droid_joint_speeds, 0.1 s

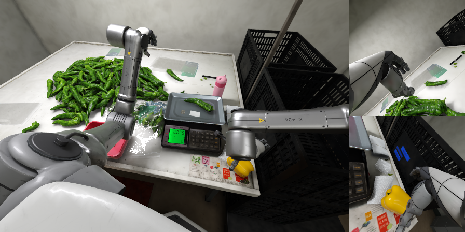R joints 87 31 -97 114 -127 97 -47, 497 -75 89, 1 -9 -100, 88 -48 6, 104, tips 6 -32 122, 25 133 120, 7 134 121, -11 134 117. L joints 35 28 21 105 18 -78 -2, 719 520 320, 50 13 -86, -86 -8 -51, 51, tips 13 -17 134, 25 -84 136, 7 -84 135, -11 -84 131. Torso joints 640. Camera 124 41 643, 58 33 -75, 50 -87 0

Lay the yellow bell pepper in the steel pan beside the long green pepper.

[-0.14, -0.13, -0.12, -0.16, -0.16, -0.06, 0.02, 0.00, 0.003, 0.033, 0.011, 0.000, -0.039, 0.026, 0.000, -0.034, 0.026, 0.000, -0.038, 0.024, 0.00, 0.00, 0.00, 0.00, 0.00, 0.00, 0.00, 0.51, 0.000, 0.000, 0.000, 0.000, 0.000, 0.000, 0.000, 0.000, 0.000, 0.000, 0.000, 0.000, 0.001]
